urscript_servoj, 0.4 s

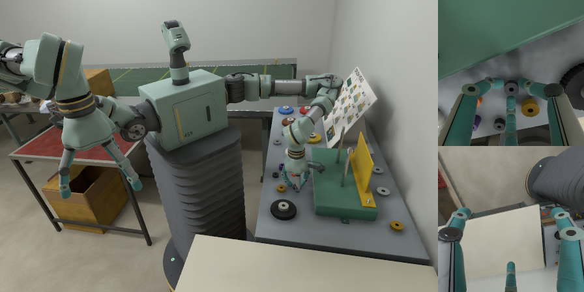R joints -11 137 27 98 -80 113 78, 381 -357 404, 0 0 -100, 0 100 0, 142, tips 0 -82 147, 71 41 147, -71 41 147. L joints 88 54 -107 131 -134 97 10, 368 254 20, 2 7 -100, 78 -63 -3, 31, tips 0 23 147, 20 -12 147, -21 -12 147. Torso joints 358. Base. Camera 895 -372 736, -73 42 -54, 55 83 -10
servoj([-0.1854, 2.3862, 0.4772, 1.7104, -1.3994, 1.9701, 1.3674]) # right
rq_move(0) # right
set_thumb([0.000, -0.082, 0.147]) # right
set_index([0.071, 0.041, 0.147]) # right
set_middle([-0.071, 0.041, 0.147]) # right
servoj([1.5403, 0.9435, -1.8621, 2.2820, -2.3427, 1.6914, 0.1766]) # left
rq_move(199) # left
set_thumb([0.000, 0.023, 0.147]) # left
set_index([0.020, -0.012, 0.147]) # left
set_middle([-0.021, -0.012, 0.147]) # left
set_torso([0.358])
set_base([0.000, 0.000, 0.0000])

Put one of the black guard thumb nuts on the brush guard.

servoj([1.5298, 0.9420, -1.8647, 2.2781, -2.3523, 1.6842, 0.1809]) # left
rq_move(243) # left
set_thumb([0.000, 0.010, 0.142]) # left
set_index([0.004, -0.002, 0.140]) # left
set_middle([-0.005, -0.003, 0.140]) # left
set_base([0.000, 0.000, -0.0001])
